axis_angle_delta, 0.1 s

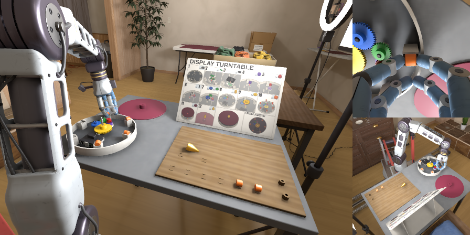R 669 295 812, 10 -12 -99, 71 70 -1, 15, tips 19 -16 146, 18 15 146, -18 9 146, -18 -6 147. Base. Camera 246 -306 1168, 75 47 -48, 55 -83 5

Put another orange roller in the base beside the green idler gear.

position: -0.1 -0.1 1.3; gripper: 2.2; thumb: 0.0 -0.5 0.0; index: 0.0 0.5 0.0; middle: 0.0 0.5 0.0; ring: 0.0 -0.5 0.0
base: 0.0 0.0 0.0
